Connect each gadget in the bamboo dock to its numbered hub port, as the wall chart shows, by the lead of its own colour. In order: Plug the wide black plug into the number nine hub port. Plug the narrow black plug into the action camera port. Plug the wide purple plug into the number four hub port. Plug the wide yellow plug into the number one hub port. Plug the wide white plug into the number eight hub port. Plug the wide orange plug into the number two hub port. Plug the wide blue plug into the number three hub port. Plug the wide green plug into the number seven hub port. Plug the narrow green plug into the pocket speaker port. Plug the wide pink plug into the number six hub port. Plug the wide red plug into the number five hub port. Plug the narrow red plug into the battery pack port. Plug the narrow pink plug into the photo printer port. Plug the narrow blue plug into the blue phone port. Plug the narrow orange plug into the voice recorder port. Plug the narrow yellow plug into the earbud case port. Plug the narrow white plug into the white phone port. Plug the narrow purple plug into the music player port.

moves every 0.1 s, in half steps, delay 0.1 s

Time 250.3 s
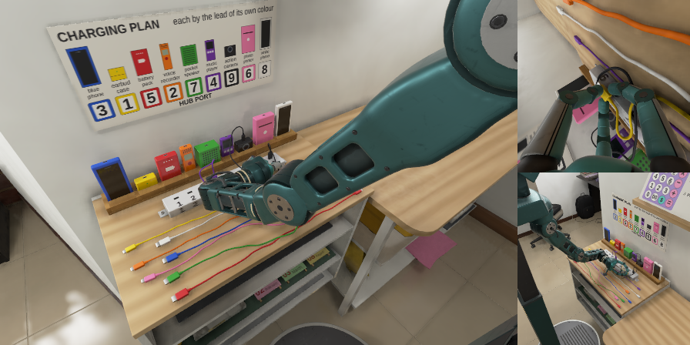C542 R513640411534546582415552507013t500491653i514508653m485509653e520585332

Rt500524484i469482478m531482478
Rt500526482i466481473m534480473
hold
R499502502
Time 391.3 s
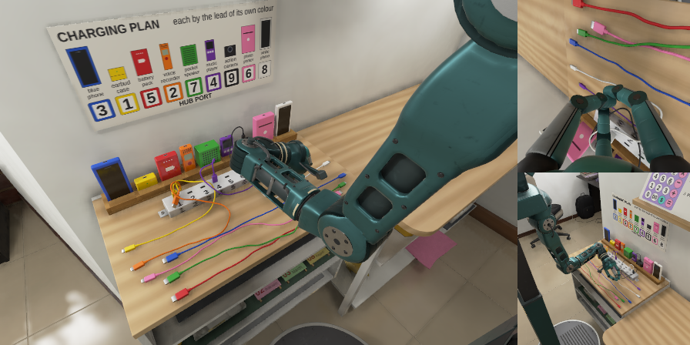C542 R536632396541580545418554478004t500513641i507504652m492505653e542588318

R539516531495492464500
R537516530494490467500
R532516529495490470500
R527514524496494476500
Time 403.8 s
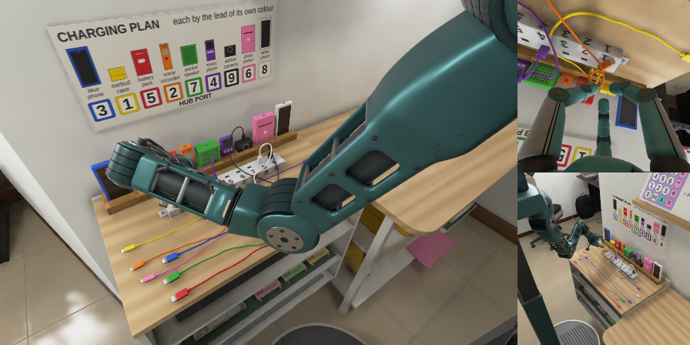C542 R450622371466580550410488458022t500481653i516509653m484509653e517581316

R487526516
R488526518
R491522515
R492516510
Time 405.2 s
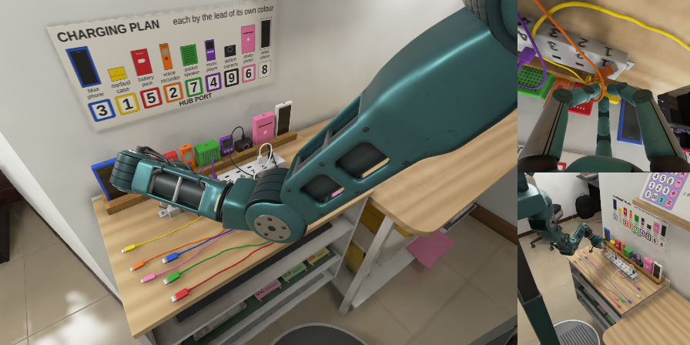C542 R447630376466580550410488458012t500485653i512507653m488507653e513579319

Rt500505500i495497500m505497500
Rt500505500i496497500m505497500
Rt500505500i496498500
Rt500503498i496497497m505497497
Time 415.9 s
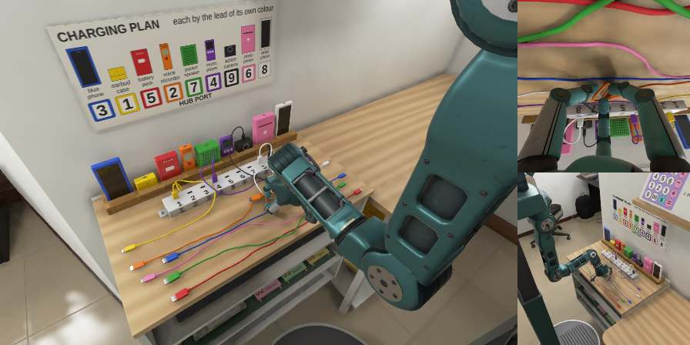C542 R514644380463585538407468481018t500483652i515508653m485509652e556590301

R503492495
R505488495
R507484494
R510480491
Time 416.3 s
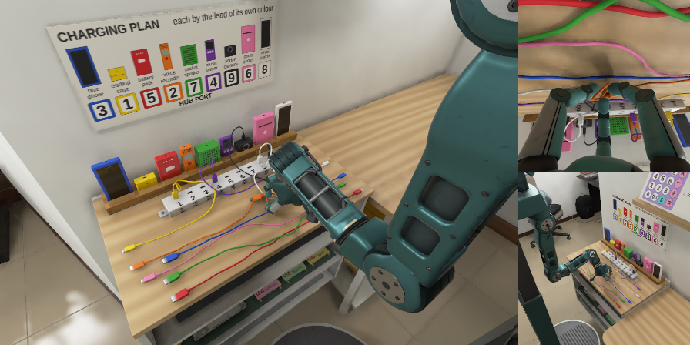C542 R515642380463585538407468481018t500483652i515508653m485509652e556590300

R516472490
R529460491
R538454494
R540458496
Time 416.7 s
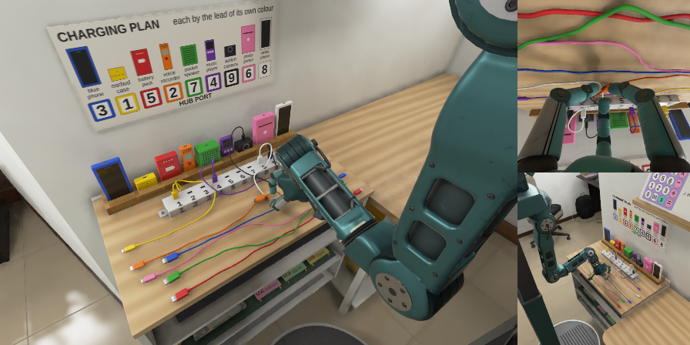C542 R519636378463585538407468481018t500483652i515509653m485509652e558589297

R531470498
R515486500
hold
hold
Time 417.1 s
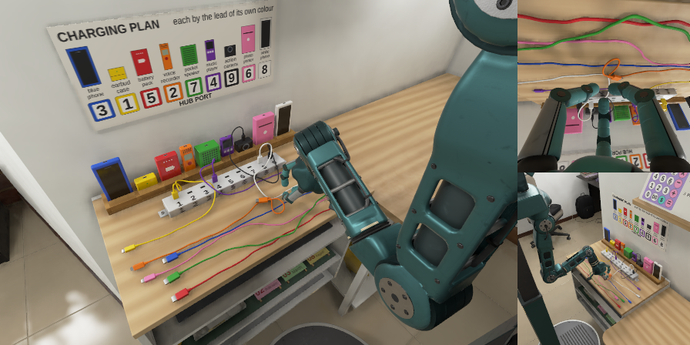C542 R525629377463585538407468481018t500483652i515509653m485509652e558589294

hold
hold
hold
R500498500498506507500t500498500i502501500m498501500
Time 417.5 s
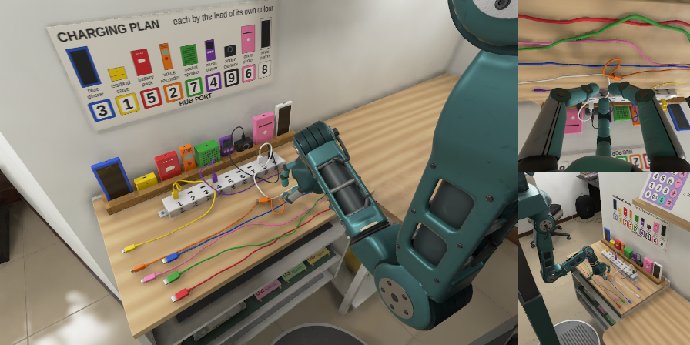C542 R525629377463585538407468481018t500483652i515509653m485509652e558589295

R500498500495512514500
R500498502493520520500
R500500502492528525500
R500500502489536530500
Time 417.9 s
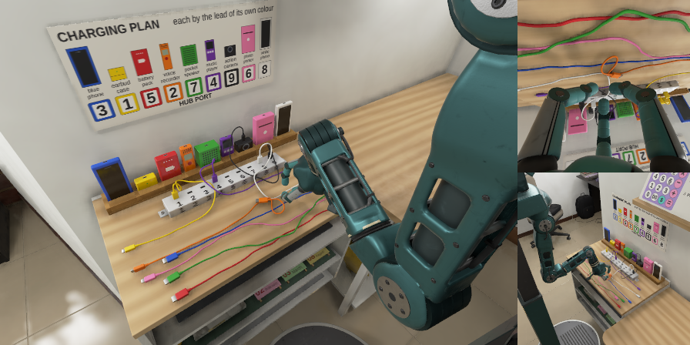C542 R525629377459583538409459491021t500481652i516509653m483510652e558589294

R500500500488542534500
R498500500486544535500
R497502503484546533500
R497504503484546533500
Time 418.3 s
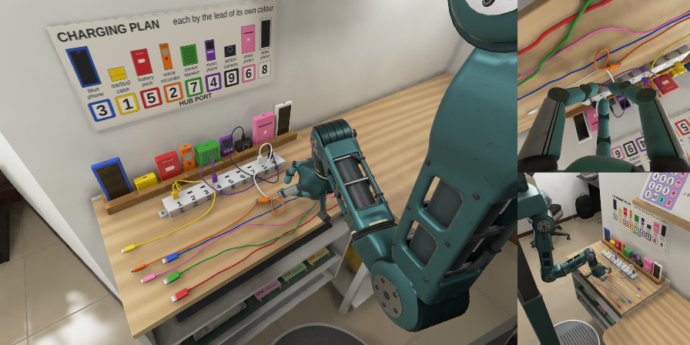C542 R525629378452575545423439521022t500481652i517510653m483510652e556589293

R497502503481546532500
R497502503479546530500
R497502503479546530500
R497502503478546528500
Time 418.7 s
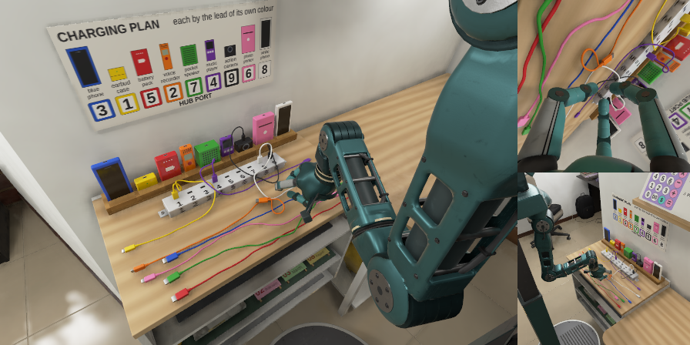C542 R524629379452571552453429553022t500481652i517510653m483510652e555589294

R497504505476546527500
R495504505474546527500
R495504505472544528500
R495504505470542526500
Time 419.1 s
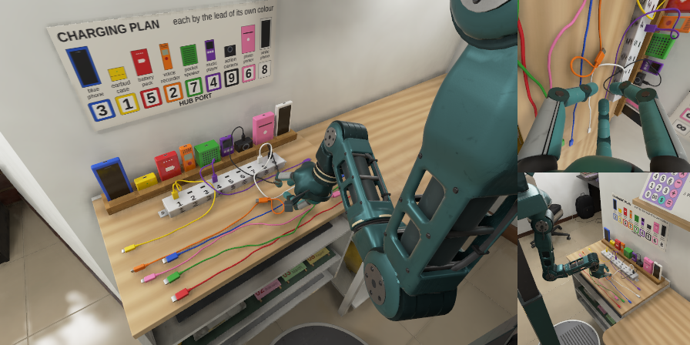C542 R523630380457571556491435575022t500481652i517510653m483510652e554589296

R497504505467544525500
R497504505467542525500
R496504507465540525500
R496504507463540524500
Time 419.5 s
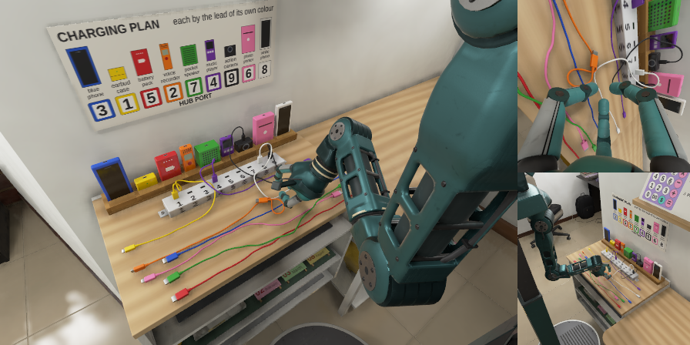C542 R522631381461576552529456585022t500481652i517510653m483510652e553590300

R496504507463540524500
R495504505463538524500
R498504507461536524500
R498504507458534523500
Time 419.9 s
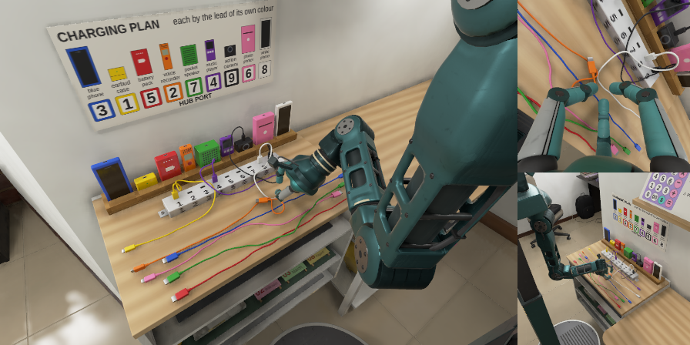C542 R521632382460582542559488580022t500481652i517510653m483510652e553590306

R496504507458534523500
R495506505456534524500
R497506505457532525500
R498506507457530525500
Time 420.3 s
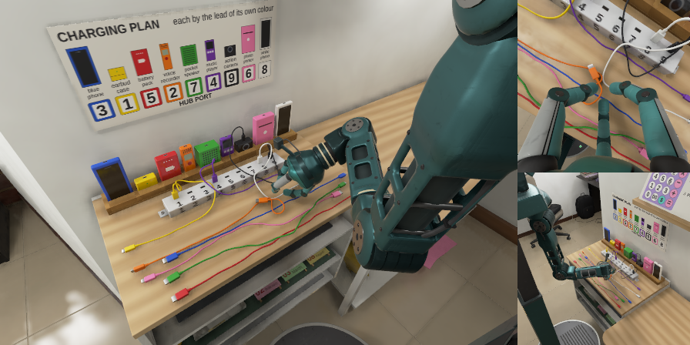C542 R520633383454585526577523560022t500481652i517510653m483510652e554590313

R497506505457528525500
R497508505457526525500
R499510504457526525500
R499508504463522524500
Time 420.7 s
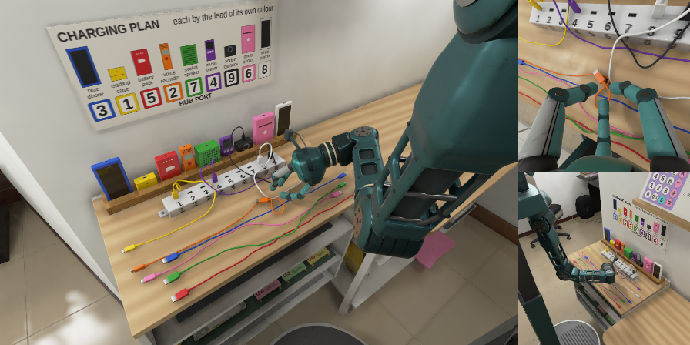C542 R519634383441580509579554529022t500481652i517510653m483510652e555589319

R499506502470516520500
R498504500479510514500
R498502500486506510500
R500502500493504506500
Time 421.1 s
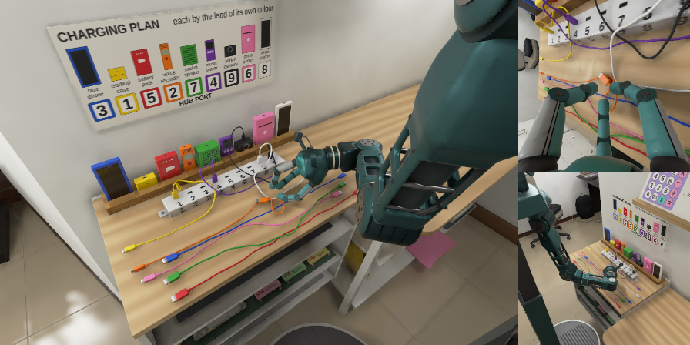C542 R518635384430572499571570505022t500481652i517510653m483510652e557588323

hold
hold
hold
hold
hold
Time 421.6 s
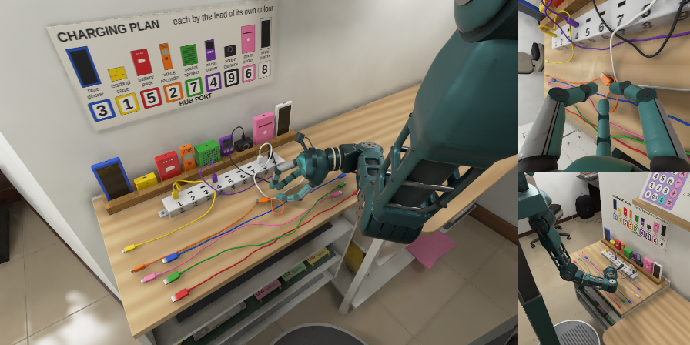C542 R518636384428570498570572501022t500481652i517510653m483510652e557588324

hold
R490504501
R479508499
R473514499
R471518499
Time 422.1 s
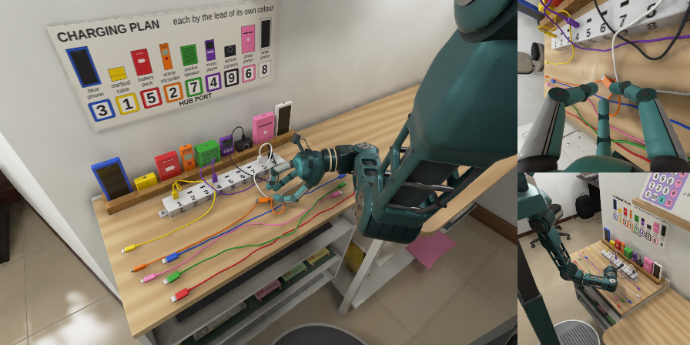C542 R515637384428570498570572501022t500481652i517510653m483510652e557588324

R473522499500498500500
R477522500
R485522500
R492518500
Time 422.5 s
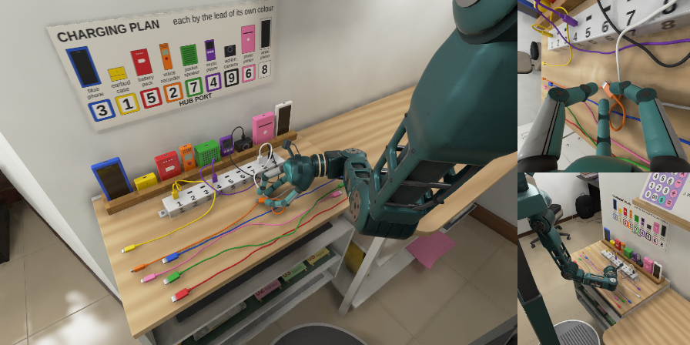C542 R510642383428570497570572502022t500481652i517510653m483510652e556587326

R496514499
R498508500
hold
hold
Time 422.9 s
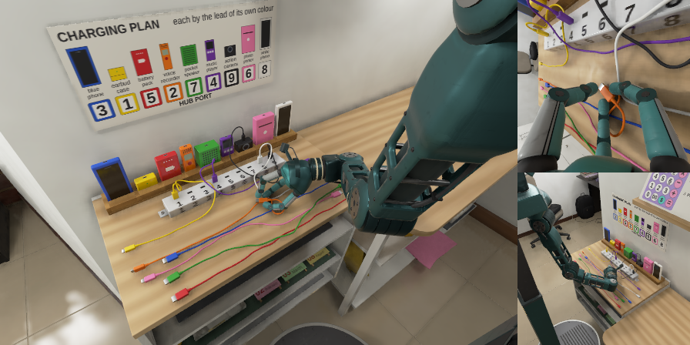C542 R509644383428570497570572502022t500481652i516509653m483510652e556587327

Rt500503500i497499500m502499500
Rt500505500i496498500m504498500
R500502500
Rt500502499i497498499m502499499
